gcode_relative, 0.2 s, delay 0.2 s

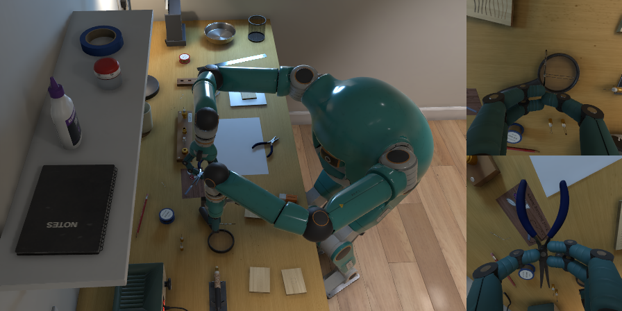R 560 -157 83, 15 4 -99, -65 75 -7, 9, tips 0 -15 129, 12 12 131, -12 10 130. L 607 21 58, 3 -2 -100, 46 89 0, 0, tips 0 5 132, 12 -7 133, -12 -7 133. Base. Camera 1008 780 1294, -36 -58 -73, -86 51 1

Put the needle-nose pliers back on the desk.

T1 G91 G1 X19.1 Y-28.5 Z4.0 A1.4 B-1.6 C-8.2 S0.0
T1 M100 (index) 0.0 -1.3 -0.4
